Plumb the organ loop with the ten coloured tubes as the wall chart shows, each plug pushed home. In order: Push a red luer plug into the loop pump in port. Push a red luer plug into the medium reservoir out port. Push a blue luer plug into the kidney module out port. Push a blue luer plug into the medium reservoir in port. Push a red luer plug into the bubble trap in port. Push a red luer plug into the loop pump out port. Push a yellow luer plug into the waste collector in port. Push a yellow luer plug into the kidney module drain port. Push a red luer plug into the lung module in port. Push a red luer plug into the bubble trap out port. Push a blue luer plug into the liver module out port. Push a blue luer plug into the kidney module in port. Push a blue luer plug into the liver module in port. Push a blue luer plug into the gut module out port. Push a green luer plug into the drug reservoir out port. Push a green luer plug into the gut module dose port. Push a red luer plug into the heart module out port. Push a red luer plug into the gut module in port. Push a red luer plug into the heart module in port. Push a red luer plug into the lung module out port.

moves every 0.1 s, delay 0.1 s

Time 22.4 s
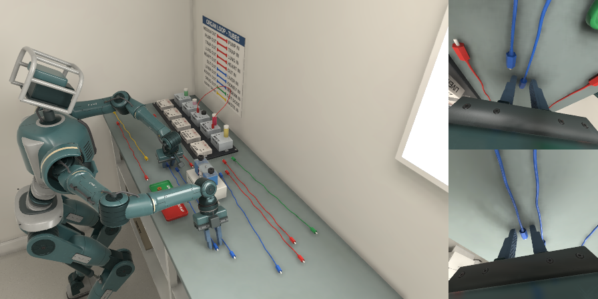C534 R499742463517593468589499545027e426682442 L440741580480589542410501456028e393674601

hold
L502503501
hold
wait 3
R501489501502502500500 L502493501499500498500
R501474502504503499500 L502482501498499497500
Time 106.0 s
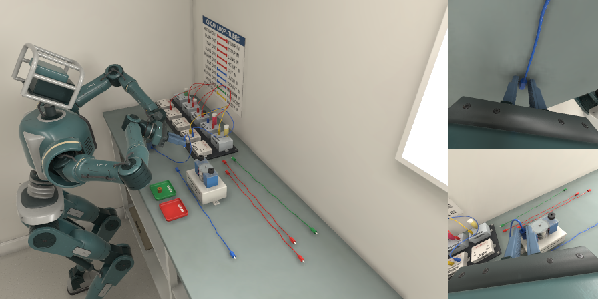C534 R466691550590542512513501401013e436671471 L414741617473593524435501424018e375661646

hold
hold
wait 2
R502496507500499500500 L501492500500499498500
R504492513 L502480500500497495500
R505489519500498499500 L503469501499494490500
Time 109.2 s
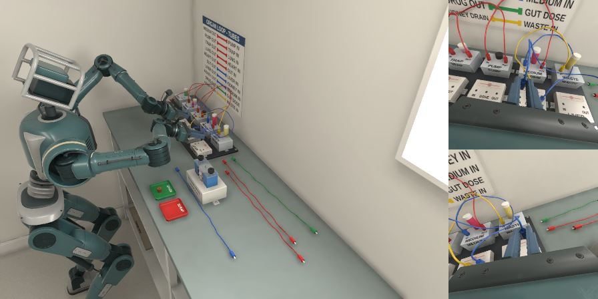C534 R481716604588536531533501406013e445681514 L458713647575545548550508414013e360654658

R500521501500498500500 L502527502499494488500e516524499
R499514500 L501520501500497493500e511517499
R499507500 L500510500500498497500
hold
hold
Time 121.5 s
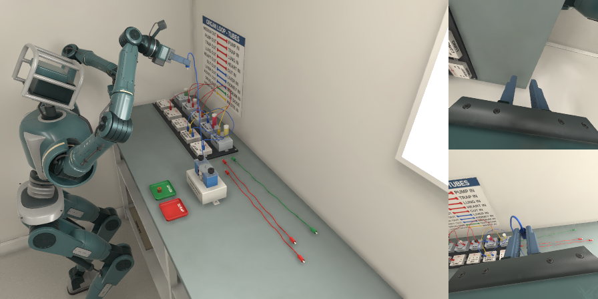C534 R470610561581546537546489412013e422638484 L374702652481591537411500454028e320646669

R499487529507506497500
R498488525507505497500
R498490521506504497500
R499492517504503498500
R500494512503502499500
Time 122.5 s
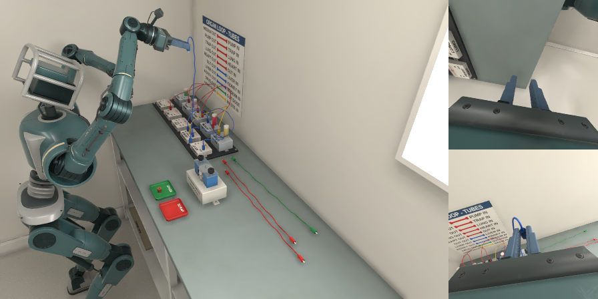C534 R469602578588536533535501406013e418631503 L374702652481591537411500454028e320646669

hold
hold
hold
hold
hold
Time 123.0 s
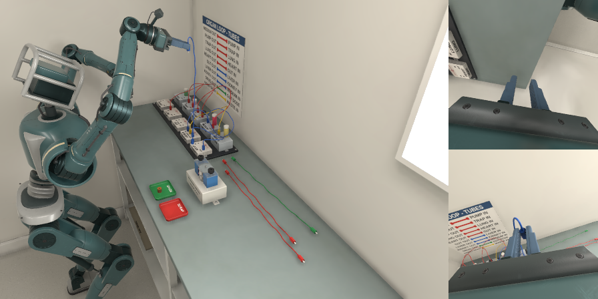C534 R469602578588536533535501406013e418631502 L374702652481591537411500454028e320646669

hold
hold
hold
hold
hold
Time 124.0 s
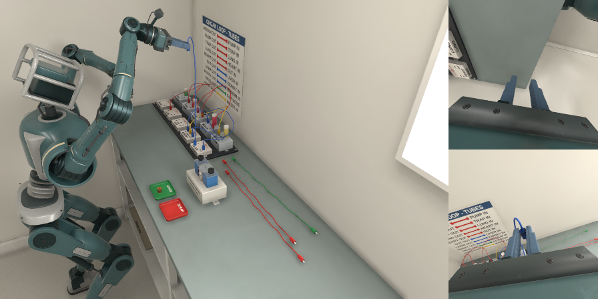C534 R469602578588536533535501406013e418631502 L374702652481591537411500454028e320646669

hold
hold
hold
hold
hold
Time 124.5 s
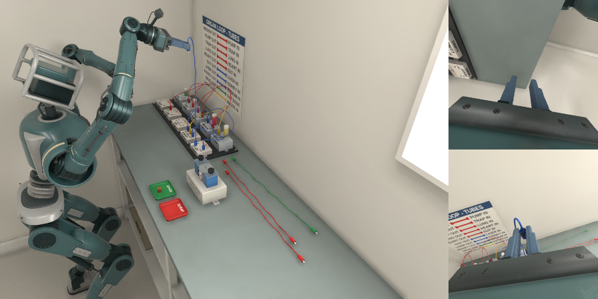C534 R469602578588536533535501406013e418631502 L374702652481591537411500454028e320646669

hold
hold
hold
hold
hold
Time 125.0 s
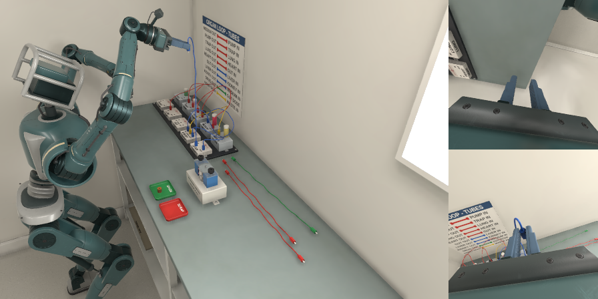C534 R469602578588536533535501406013e418631502 L374702652481591537411500454028e320646669

hold
hold
hold
hold
hold
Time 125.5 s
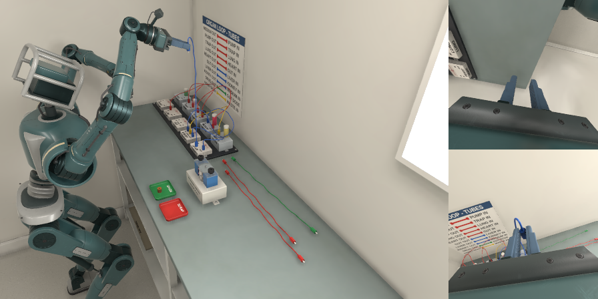C534 R469602578588536533535501406013e418631502 L374702652481591537411500454028e320646669

hold
hold
R495500504500499500500e497497499
R490501509500497500500e496497501
R485501514500495500500
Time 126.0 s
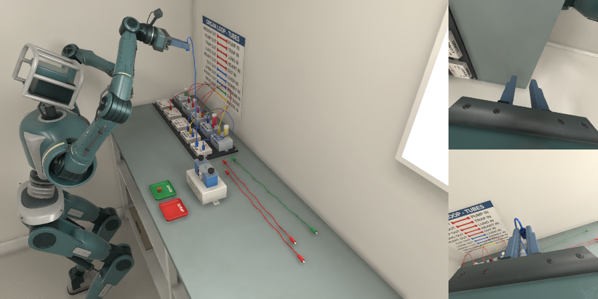C534 R468602579587535534536501407013e418630502 L374701652481591537411500454028e320645669

R481502518499494500500
R475502523499493500500
R471503527500493500500
R466504532500492501500
R461504536500491501500
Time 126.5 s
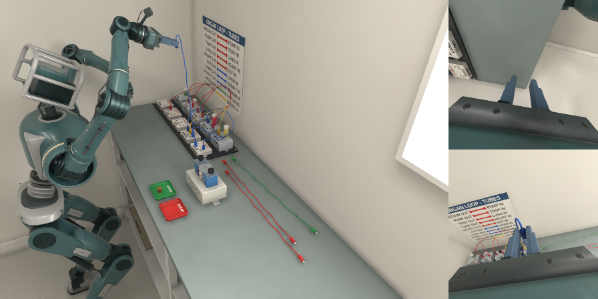C534 R455604591582536544547501412013e416629506 L374701652481591537411500454028e320646669

R459504537500491500500
R459504537500491500500
R460505536500492501500
R460505536500493501500
R460505536500493500500
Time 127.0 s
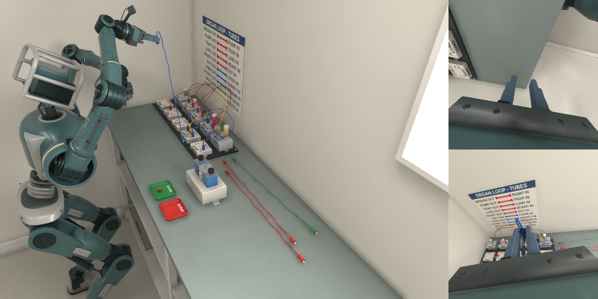C534 R432607611574537556560501420013e410626518 L374701652481591537411500454028e320646669

R460505536500494500500
R460507536500495500500
R460508536500496500500
R461510535500496500500
R463515533500497501500
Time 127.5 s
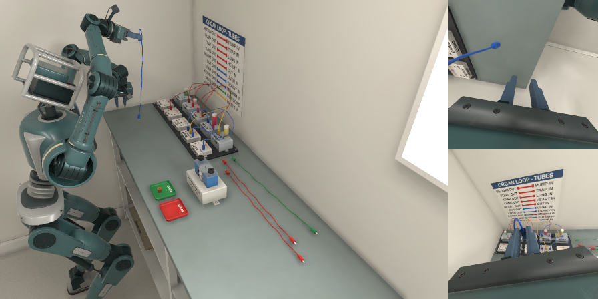C534 R410610631568538563568501426013e399625534 L374702652481591537411500454028e320646669

R468525527500498501500
R476534518500498500500
R494541501e513501494
R511543485
R521540475499501501500
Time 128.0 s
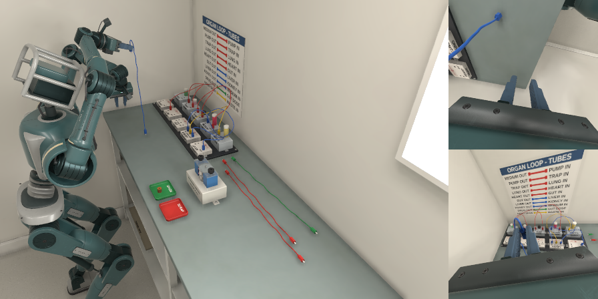C534 R399627640566538565570501428013e395627541 L373702652481591536411500454028e320646669

R525537471
R526534468499502501500
R528532466499503501500
R530529466499504501500 L502501498
R530528466499505501500 L507502496
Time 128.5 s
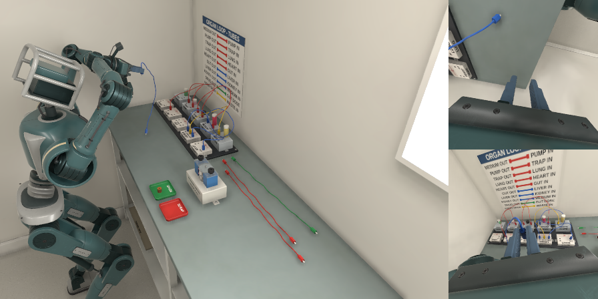C534 R413646623568539562567501426013e412630525 L374702652481591537411500454028e319646669

R530527465499505500500 L519504488500499500500
R531526464499506500500e518510469 L531506479499499500500
R532525463499507501500e515510468 L537507475499499499500
R532525463499507501500e514512468 L538507475499498499500
R531525463500507501500e513514469 L537507476
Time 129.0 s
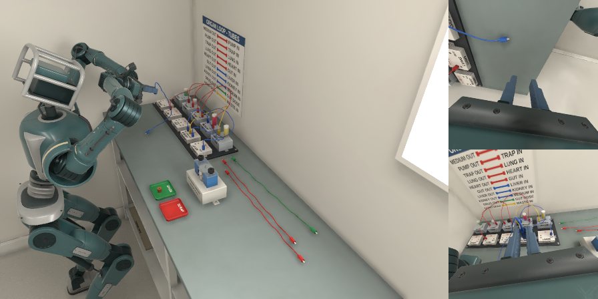C534 R431661603574540554559501419013e423636508 L388704643481592535412500452028e334642664

R532524463500508500500e511515470 L537508476499499499500
R532523463499509500500 L537508475499499499500
R532523463499510501500 L537507475499499499500
R532523462500511501500 L537507476499499499500
R532522461500511500500e504516473 L537508476499499499500e533507473
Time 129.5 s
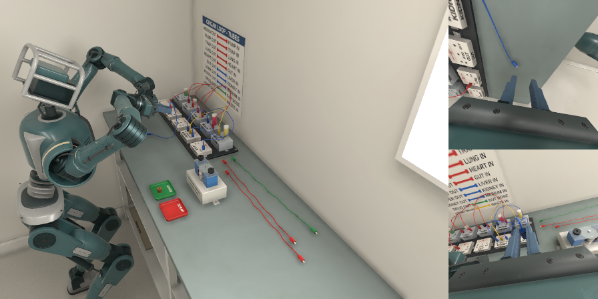C534 R449674583581541541545501411013e430645491 L409708629481592533413500450028e356642652

R532522461499512500500e502515474 L537508476499499499500e532508471
R532522461499513500500e503517476 L537507476500499499500
R532522461500513501500e502519478 L537508476499499499500
R531521462500513501500e501518480 L536507476499499499500
R525516470500511500500e500513486 L528505481
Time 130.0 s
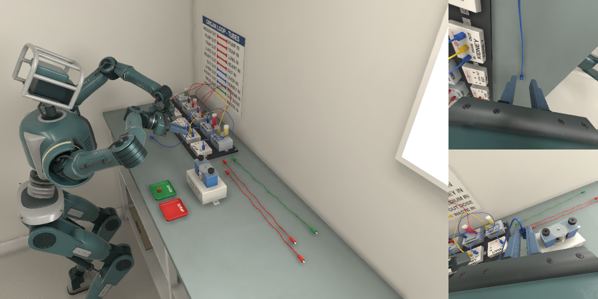C534 R467686561588542521523501403013e432655477 L429712616480593531415499448028e374649636

R517511479499508500500 L519504488
R508505489 L510502495500500499500
R502502497500501500500
hold
hold
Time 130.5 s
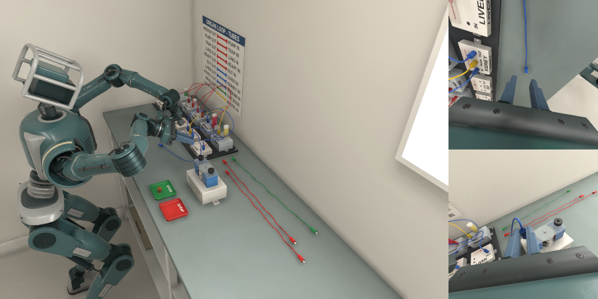C534 R473691553590543512513501401013e432659472 L436714611481593531415500448028e381654628

L500500500
hold
hold
hold
hold
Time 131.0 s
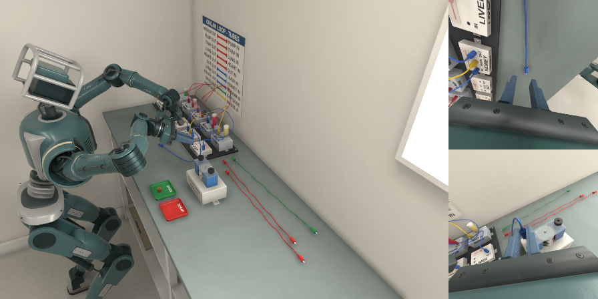C534 R473691554590543512513501401013e432659473 L436714611481593531415500448028e381654628

hold
hold
hold
hold
hold
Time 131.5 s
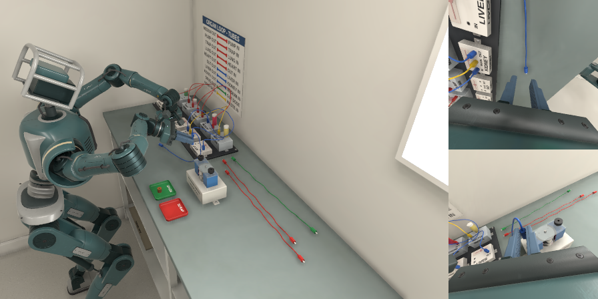C534 R473691554590543512513501401013e432659473 L436714611481593531415500448028e381654628

hold
hold
hold
hold
hold
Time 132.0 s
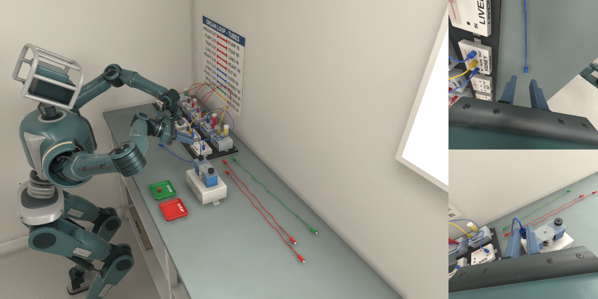C534 R473691554590543512513501401013e432659473 L436714611481593531415500448028e381654628

hold
hold
hold
L495504505500496500500
L489510511500493500500
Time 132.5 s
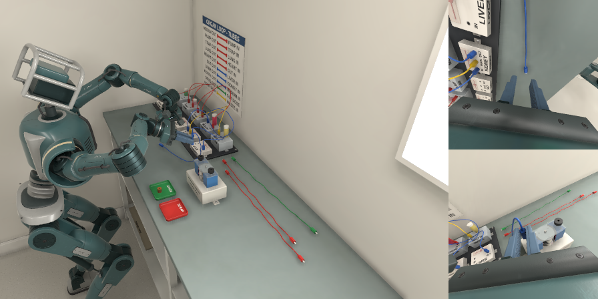C534 R473691554590543512513501401013e432659473 L436714611481593531415500447028e381654628

L485515516500490500500
L483519518500488500500
L484523517500487500500
L486524514500488500500
L492522508500492500500
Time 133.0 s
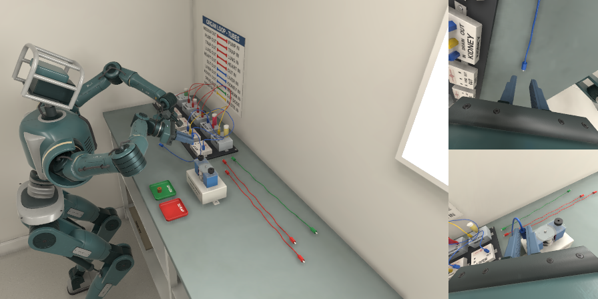C534 R473691554590543512513501401013e432659473 L428724620475593526428500430028e377655637

L497517502500496500500
L499509500
L500503500
hold
hold
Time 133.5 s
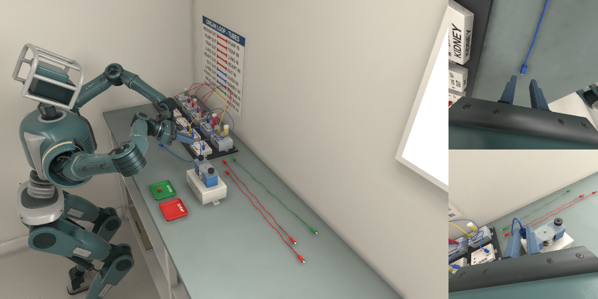C534 R473691554590543512513501401013e432659473 L427730621474593525432500426028e377658640

hold
hold
hold
hold
hold
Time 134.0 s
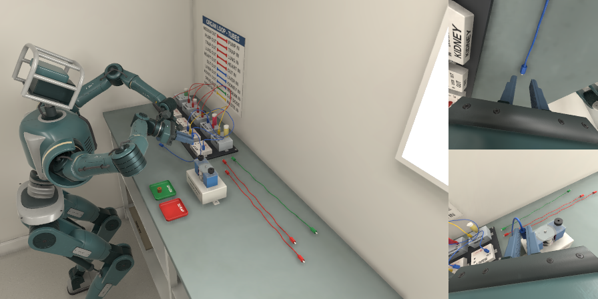C534 R473691554590543512513501401013e432659473 L427730621474593525432500427028e377658640

hold
L501511500
L502522500
L501523500
L500518500
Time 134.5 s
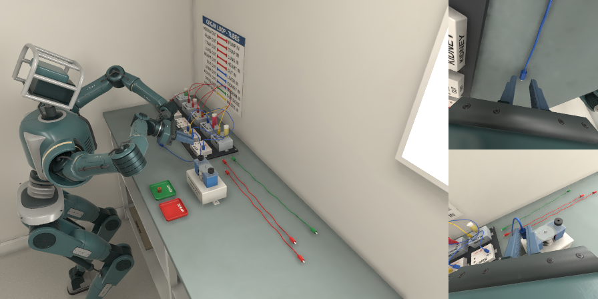C534 R473691554590543512513501401013e432659473 L427736621473593525432500427028e378660640

L500515500e502504499
L500512500
R500500500 L500506500
hold
L500503500500501500472
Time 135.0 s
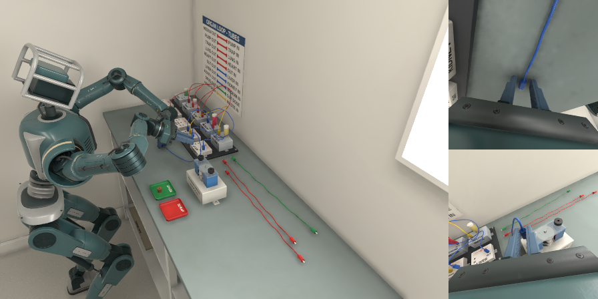C534 R473691553590542512513501401013e432659473 L427741621474593525432500427028e380663640

hold
hold
hold
hold
hold
R501497507 L500492501500498498500
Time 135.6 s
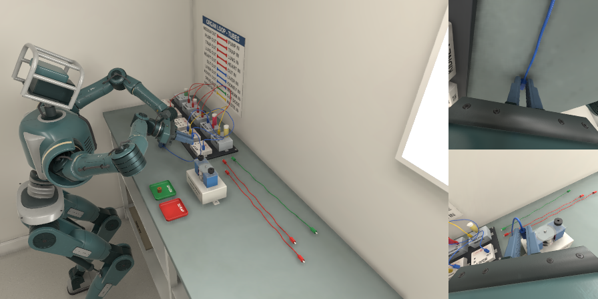C534 R473691553590542512513501401013e432659473 L427741621474593525431500427013e380663640

R501493514500499500500 L501481501499496495500
R500490521500497499500 L503473501499493490500
R500489525500497499500 L503470501500491487500
R500489527500497499500 L504469502500490485500
R500490527501496499500e501490521 L505470504499490485500
